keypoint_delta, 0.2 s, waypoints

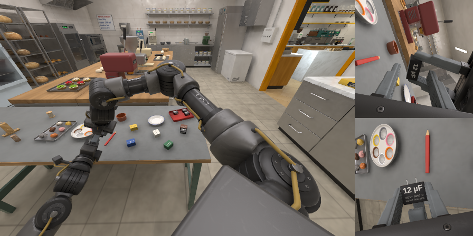R -378 404 440, -51 80 33, 86 50 11, 37. L -379 413 411, -12 0 99, 50 -87 6, 46. Camera 1391, 0 59 81, 100 0 0

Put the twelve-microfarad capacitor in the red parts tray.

R514501548514511500498498500 L500500501501500499500500499
